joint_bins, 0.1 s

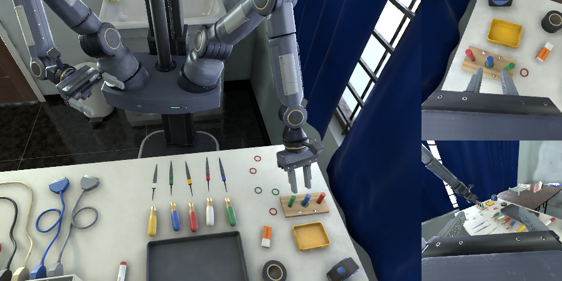R joints 18 11 1 137 90 64 26, 388 -89 1080, 48 88 -7, 88 -48 -2, 110. L joints 19 33 -18 102 57 1 109, 520 479 863, 53 22 -82, 38 -93 0, 36. Torso joints 503. Camera 980 223 1616, -64 -2 -77, -4 100 0

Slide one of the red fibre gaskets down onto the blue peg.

128 128 128 128 128 128 128 255 132 121 140 143 126 115 129 84 128
